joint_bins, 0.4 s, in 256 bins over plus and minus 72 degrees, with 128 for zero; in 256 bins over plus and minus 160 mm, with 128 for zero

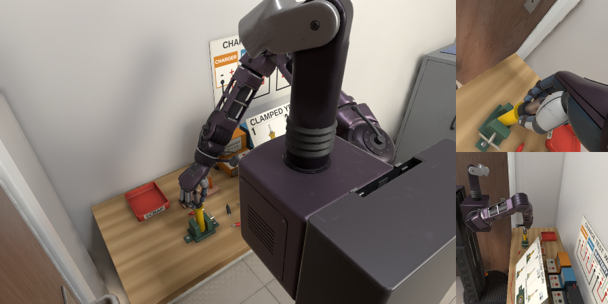R joints 122 8 -144 117 21 8 76, 363 63 126, 0 0 -100, -13 99 0, 20, tips 13 22 104, 20 55 105, 5 54 105, -8 34 48, -18 33 44. Torso joints 655. Base. Camera -189 265 697, 71 -40 -58, -52 -85 -6

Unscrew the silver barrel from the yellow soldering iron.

109 126 149 94 63 195 127 16 128 131 127 128 127 128 128 127 128 128 128 128 128 129 127 128 128 128 128
